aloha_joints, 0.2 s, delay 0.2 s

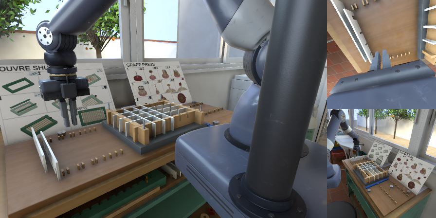R joints -52 48 79 -1 54 37, 370 394 127, 1 -1 -100, 27 -96 1, 9. Torso joints 513. Base. Camera -182 360 317, 87 -40 -29, -42 -91 2
[-0.909, 0.832, 1.377, -0.015, 0.936, 0.647, 0.08, 0.513, 0.000, 0.000, 0.000]

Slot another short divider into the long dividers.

[-0.998, 0.963, 1.226, -0.009, 0.953, 0.732, 0.08, 0.513, 0.000, 0.000, 0.000]
